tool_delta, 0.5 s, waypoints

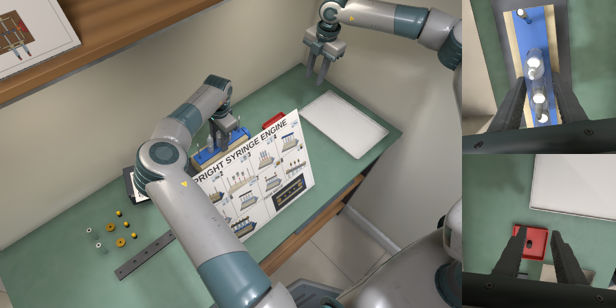R 288 757 830, -1 100 0, 64 0 -77, 38. L -40 890 645, 0 100 0, -65 0 76, 41. Base. Camera 977, 0 83 56, 100 0 0

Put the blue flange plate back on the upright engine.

R500500500 L501500501500500500519 B500500500
